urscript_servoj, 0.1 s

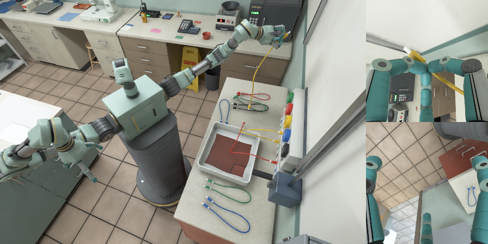R joints 166 68 -109 123 -106 159 119, 219 -348 440, 0 1 -100, 57 82 0, 142, tips 0 -82 147, 71 41 147, -71 41 147. L joints 129 85 -75 97 82 -131 150, 351 739 558, 41 83 -39, 72 -55 -42, 3, tips 0 10 133, 8 -5 129, -7 -6 134. Torso joints 434. Base. Camera 767 -231 1132, -50 35 -79, 65 76 -8
servoj([2.8966, 1.1954, -1.9076, 2.1479, -1.8538, 2.7749, 2.0689]) # right
rq_move(0) # right
set_thumb([0.000, -0.082, 0.147]) # right
set_index([0.071, 0.041, 0.147]) # right
set_middle([-0.071, 0.041, 0.147]) # right
servoj([2.2581, 1.4813, -1.3141, 1.6891, 1.4269, -2.2899, 2.6098]) # left
rq_move(249) # left
set_thumb([0.000, 0.010, 0.133]) # left
set_index([0.008, -0.005, 0.129]) # left
set_middle([-0.007, -0.006, 0.134]) # left
set_torso([0.434])
set_base([0.000, 0.000, 0.0000])

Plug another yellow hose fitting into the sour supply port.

servoj([2.9044, 1.2042, -1.9321, 2.1412, -1.8759, 2.7812, 2.0412]) # right
servoj([2.2575, 1.4696, -1.3163, 1.6945, 1.4379, -2.3094, 2.6305]) # left
rq_move(255) # left
set_thumb([0.000, 0.006, 0.130]) # left
set_middle([0.000, 0.000, 0.129]) # left
set_base([-0.001, 0.001, -0.0001])
